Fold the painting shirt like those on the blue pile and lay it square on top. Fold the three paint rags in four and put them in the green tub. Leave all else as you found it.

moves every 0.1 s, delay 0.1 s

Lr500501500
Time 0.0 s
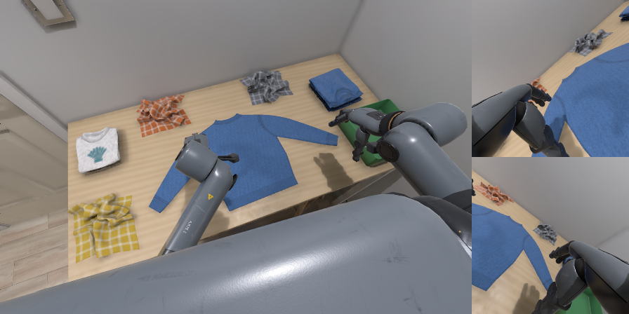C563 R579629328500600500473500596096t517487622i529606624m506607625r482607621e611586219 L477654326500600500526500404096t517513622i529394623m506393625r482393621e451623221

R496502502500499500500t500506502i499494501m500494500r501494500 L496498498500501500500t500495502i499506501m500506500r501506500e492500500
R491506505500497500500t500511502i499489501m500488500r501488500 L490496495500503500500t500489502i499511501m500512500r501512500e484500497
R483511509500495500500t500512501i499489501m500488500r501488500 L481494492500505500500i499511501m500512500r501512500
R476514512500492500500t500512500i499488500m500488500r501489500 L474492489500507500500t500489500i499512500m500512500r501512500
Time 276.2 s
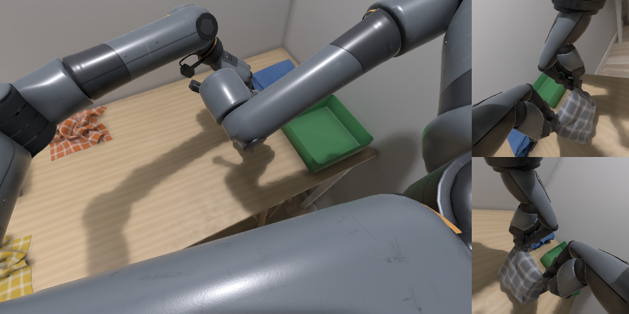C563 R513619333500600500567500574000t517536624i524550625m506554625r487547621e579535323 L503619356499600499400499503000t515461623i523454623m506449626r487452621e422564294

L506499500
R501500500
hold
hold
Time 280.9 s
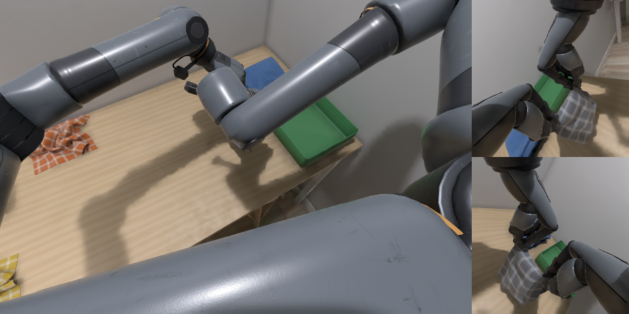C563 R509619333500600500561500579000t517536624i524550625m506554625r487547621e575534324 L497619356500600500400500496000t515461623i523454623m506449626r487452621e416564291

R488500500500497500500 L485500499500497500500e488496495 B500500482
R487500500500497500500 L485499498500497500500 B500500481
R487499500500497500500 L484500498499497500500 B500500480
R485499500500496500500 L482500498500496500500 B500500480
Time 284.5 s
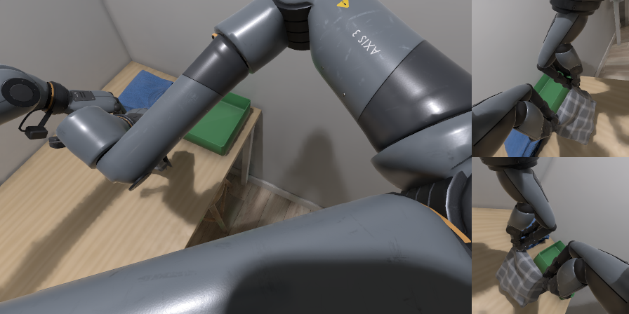C563 R446619316500600500507500600000t517536624i524550625m506554625r487547621e524540324 L424619329500600500419500442000t515461623i523454623m506449626r487452621e375548236

R491500494500497500500 L489500492500497500500 B500500488
R492500494500498500500 L491499492500498500500 B500500489
R492499494500498500500 L492500493499498500500 B500500491
R493499495500498500500 L492500493499498500500 B500500492
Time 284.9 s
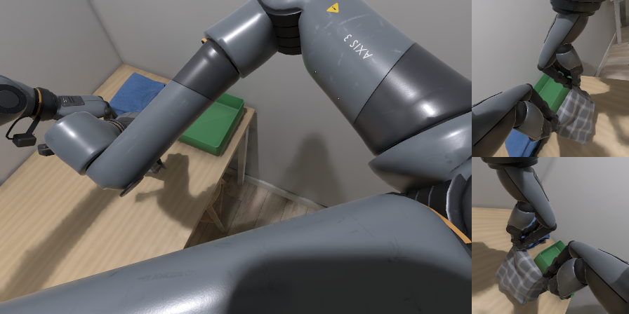C563 R442619314500600500504500600000t517536624i524550625m506554625r487547621e521541322 L420619326500600499421500439000t515461623i523454623m506449626r487452621e374546232

R494500496500498500500e494498497 L492500494500498500500 B500500493
R495500496500498500500e496497498 L494500495500498500500 B500500494
R496500497500498500500e495498497 L495500496 B500500495
R497500498e498500499 L496500496500499500500
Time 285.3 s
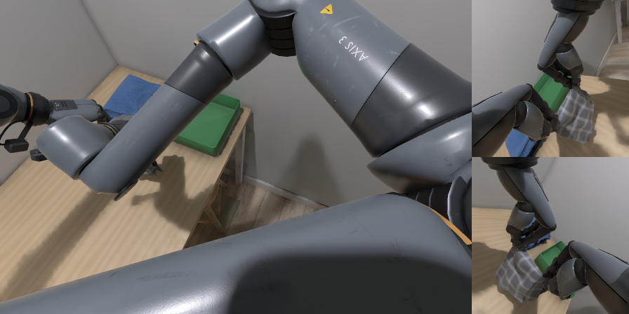C563 R440619312500600500501500600000t517536624i524550625m506554625r487547621e519540321 L417619323500600499423500437000t515461623i523454623m506449626r487452621e374544229

R497500498 L497500497 B500500498
R497499498500499500500 L497499498500499500500
R498500498 L498500498500499500500
L499500498
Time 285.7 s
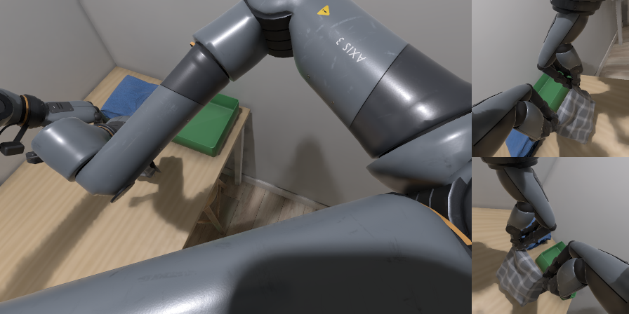C563 R439619312501600500500500600000t517536624i524550625m506554625r487547621e518541321 L416619322500600499423500436000t515461623i523454623m506449626r487452621e374543228

R500500499 L500500499
hold
R500500499 L500499500
hold
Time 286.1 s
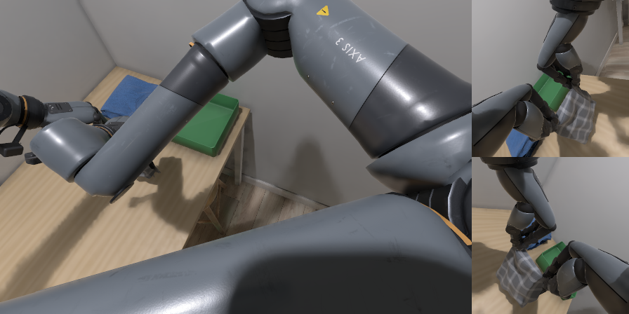C563 R439619311500600500500500600000t517536624i524550625m506554625r487547621e518541321 L416619322500600499424500436000t515461623i523454623m506449626r487452621e374543227

hold
hold
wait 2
R504499501 L504499501
R508499503 L508499503
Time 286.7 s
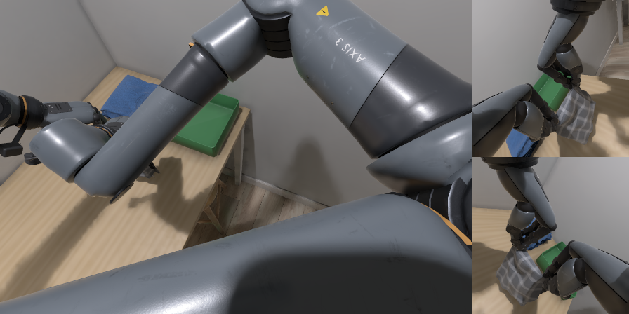C563 R439619311500600500500500600000t517536624i524550625m506554625r487547621e518541321 L416619322500600499424500436000t515461623i523454623m506449626r487452621e374543227

R513499506 L513499506
R517499508500499500500 L517499508500499500500
R520498510 L520498509
R521498512 L521498510
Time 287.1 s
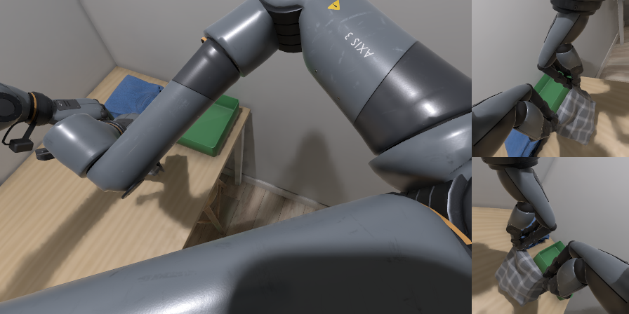C563 R444619314500600500499500600000t517536624i524550625m506553625r487547621e523540323 L421619324500600499424500435000t515461623i523454623m506449626r487452621e374545230

R521499513500499500500 L522499512501499500500
R521500513e522492506 L521500513
R521500514 L521500514
R520499515 L520500514500499501500
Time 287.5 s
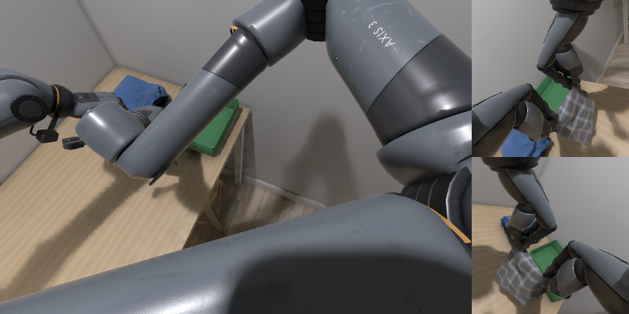C563 R454618320500600500498500600000t517536624i524550625m506553625r487547621e535536327 L431618330500600500425500434000t515461623i523454623m506449626r487452621e375550238

R520500516499499500500 L520500515
R521501517 L520500516
R521502517499500500500 L520501517499500500500
R519502517499500501500 L519502517498500501500e509508526
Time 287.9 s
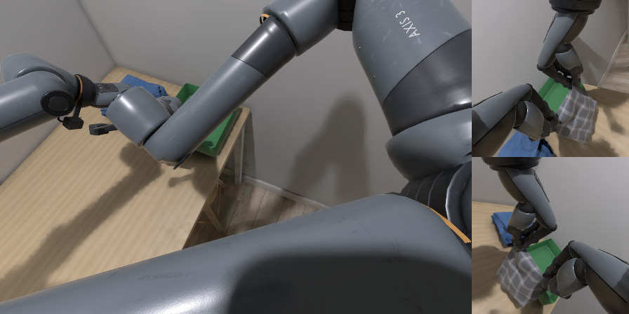C563 R462618327500600499497501600000t517536624i524550625m506554625r487547621e546535328 L439618337500600499425499434000t515461623i523454623m506449626r487452621e377555247

R518502518 L517503518
R517503519499499500500 L515503519
R514504520498499500500e517496499 L513505519499499500500
R511505520498500501500e514498499 L511505519498499501500
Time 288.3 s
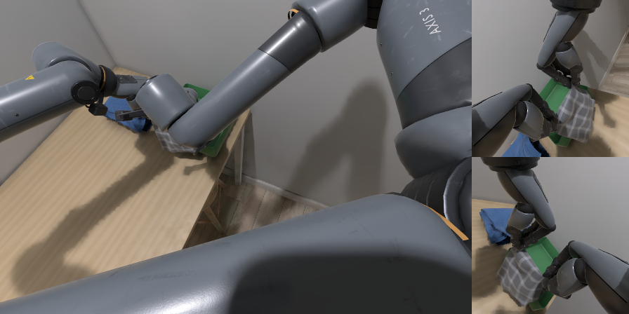C563 R469620334499600498496502600000t517536624i524550625m506553625r487547621e553535328 L446620344499600497425497434000t515461623i523454623m506449626r487452621e381558255

R510509520498500501500 L509509519498500501500
R510512519498500501500 L509512519499500501500
R508513517498500501500 L508514517499500501500
R506512515498500501500 L506512515499500501500
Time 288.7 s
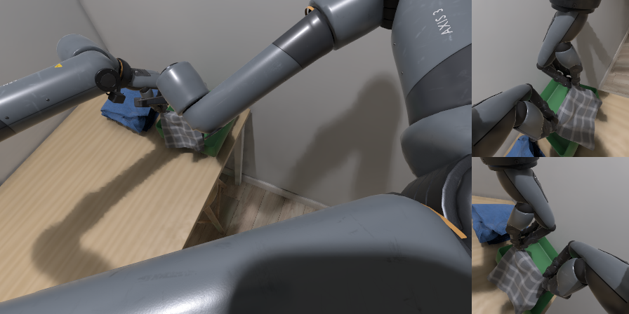C563 R473623342498600494496506600000t517536624i524550625m506553625r487547621e559536328 L450623352498600494426494433000t515461623i523454623m506449626r487452621e386562264

R505510511 L503510511499500501500
R503507508 L502507507
R501503504 L501503503
R501501501 L500501501500500500500
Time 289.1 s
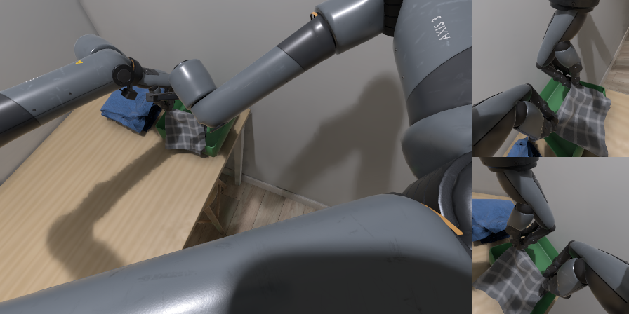C563 R475628347497600492496508600000t517536624i524550625m506553625r487547621e561539328 L452628357496600492426492433000t515461623i523454623m506449626r487452621e390565269

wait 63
Lm500511494
hold
hold
R501501502499500500500 L501501503
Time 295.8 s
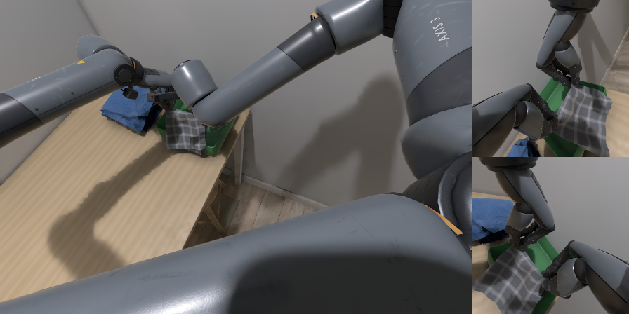C563 R475628348497600492496507600000t516536624i524550625m506553625r487547621e561539328 L452628357497600492426492433000t515461623i523454623m506449626r487452621e391565270

R502502505 L503502506
R504504508 L505504510499500501500
R506505511499500501500 L505505513
R506507513 L506506515499500500500
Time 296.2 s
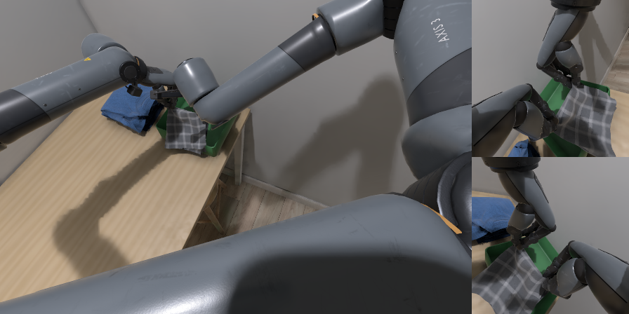C563 R476630351496600491496509600000t516536624i524550625m506553625r487547621e562540328 L454630361496600491426491434000t515461623i523454623m506449626r487452621e394566274

R506508513498500501500 L507508515499500500500
R506509513 L506509514499500501500
R506509513499500501500e502501500 L506509513499500501500
R506510512 L506510513
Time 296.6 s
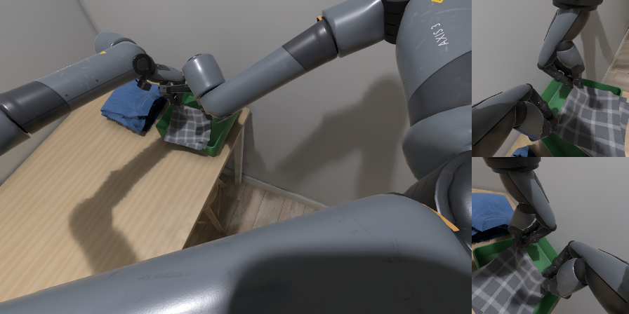C563 R479634356495599489496511599000t516536624i524550625m506553625r487547621e564542328 L456634367495599489426489434000t515460623i523454623m506449626r487452621e401568279

R506510512499500500500 L505511513
R506512512 L505512512500500501500
R505512512 L504512512
R505514510 L504514511499500500500
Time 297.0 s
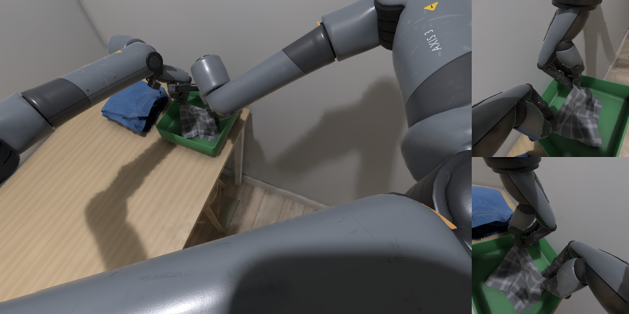C563 R481640362495599488496512599000t516536624i524550625m506553625r487547621e564545328 L459639373495599488426488434000t515460623i523454623m506449626r487452621e408571284

R504514509499500501500 L503514509
R503515506 L503514506
R503515504 L502515504
R502515502 L501515502
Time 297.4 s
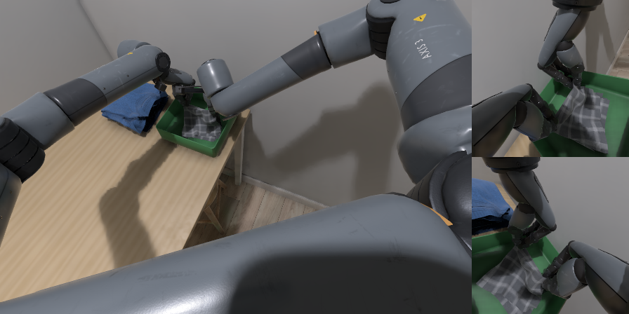C563 R482646364494599486496513599000t516536624i524550625m506553625r487547621e563549328 L460646376495599487426488434000t515460623i523454623m506449626r487452621e414574286

R501514501 L500514501
R500512500 L500512501
R501508500e496504501 L500509501
R501504500e497500501
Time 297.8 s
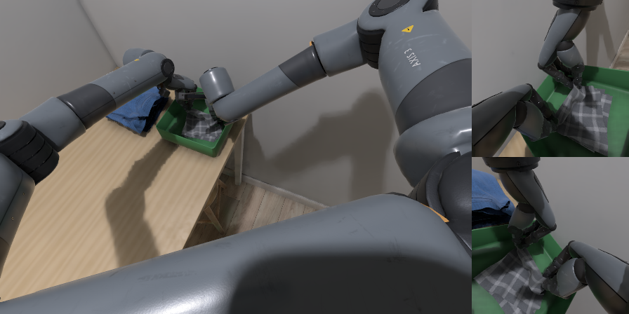C563 R482651365494599486496513599000t516536624i524550625m506553625r487547621e562552328 L460651376495599487426488434000t515460623i523454623m506449626r487452621e416576287

Le498496501
L499499500
hold
hold
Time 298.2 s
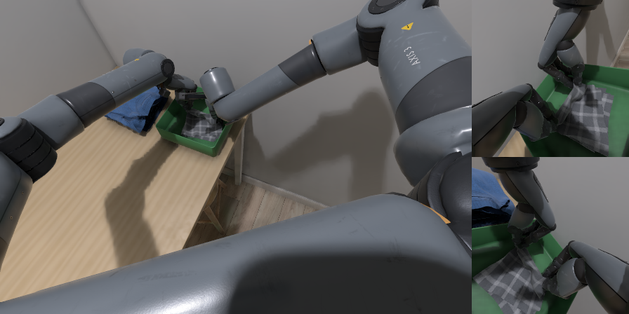C563 R482651365494599487496513599000t516536624i524550625m506553625r487547621e562551328 L460651376495599487426488434000t515460623i523454623m506449626r487452621e416574287

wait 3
R500497499 L499497498
R499494498501500499500 L499494497
R498490496 L499491496
R497488495 L498488495501499500500
